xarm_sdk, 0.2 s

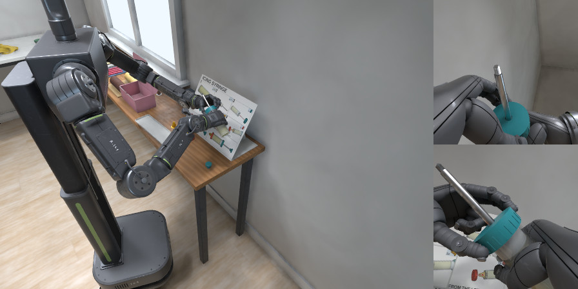R 535 -43 1095, 33 57 -76, 90 7 44, 0, tips 13 30 102, 18 47 103, 4 35 98, -11 41 100, -23 54 91. L 510 -30 1148, 1 -99 -13, -79 8 -61, 45, tips 14 -9 105, 20 -66 105, 5 -67 105, -8 -34 52, -17 -33 47. Base. Camera 283 -918 1725, 21 74 -64, 96 -27 0
right.set_servo_cartesian([535.4, -43.2, 1095.3, 149.9, -28.8, 110.3])
right.set_gripper_position(0)
right.move_thumb(13.4, 30.1, 101.6)
right.move_index(17.8, 47.0, 103.5)
right.move_middle(4.2, 34.7, 98.5)
right.move_ring(-10.9, 41.0, 100.3)
right.move_little(-23.3, 54.4, 91.0)
left.set_servo_cartesian([510.0, -29.6, 1148.5, -102.1, -51.3, -170.2])
left.set_gripper_position(475)
left.move_thumb(14.1, -8.9, 104.8)
left.move_index(20.4, -66.1, 105.4)
left.move_middle(5.1, -67.0, 105.0)
left.move_ring(-8.2, -33.9, 51.7)
left.move_little(-17.2, -32.6, 46.7)
base.move(0.0, 0.0, 0.0)

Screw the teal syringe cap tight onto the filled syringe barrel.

right.set_servo_cartesian([535.7, -42.8, 1095.4, 150.2, -28.7, 110.2])
right.move_thumb(14.2, 51.1, 93.6)
right.move_index(17.4, 38.2, 100.7)
right.move_middle(4.2, 33.5, 97.7)
right.move_ring(-10.4, 40.1, 100.2)
right.move_little(-22.3, 53.5, 90.9)
left.set_servo_cartesian([510.9, -29.0, 1149.6, -112.4, -24.0, -182.0])
left.set_gripper_position(320)
left.move_thumb(15.2, -40.2, 97.6)
left.move_index(18.8, -50.3, 102.5)
left.move_middle(4.9, -50.2, 100.3)
left.move_ring(-8.3, -34.0, 50.7)
left.move_little(-17.2, -32.5, 45.8)
base.move(-0.3, 0.1, 0.0)
